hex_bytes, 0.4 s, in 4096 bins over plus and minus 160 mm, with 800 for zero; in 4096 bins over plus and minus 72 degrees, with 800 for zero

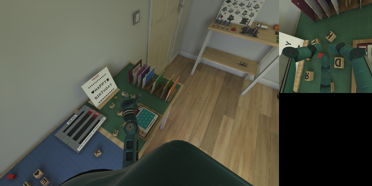R -55 667 478, 2 55 84, 36 78 -52, 15, tips 0 -17 151, 13 7 151, -13 8 151. Base. Head -52 52. Camera 768, 0 78 62, 100 0 0

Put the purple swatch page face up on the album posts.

78C6C09537A2984892DC4800800800800800800800800800800800800800800
